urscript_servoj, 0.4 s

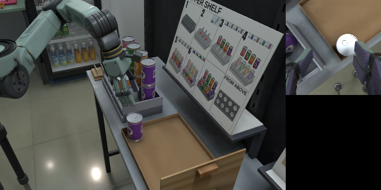R joints -56 105 67 133 77 81 -44, 595 -129 163, 26 -20 -94, -60 -80 0, 70. Torso joints 618. Base. Camera 385 -776 655, 29 75 -59, 93 -37 -1
servoj([-0.9828, 1.8378, 1.1697, 2.3213, 1.3371, 1.4220, -0.7750])
rq_move(107)
set_torso([0.618])
set_base([0.000, 0.000, 0.0000])

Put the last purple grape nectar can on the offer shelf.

servoj([-0.8742, 1.8634, 1.2773, 2.3559, 1.4365, 1.3533, -0.9413])
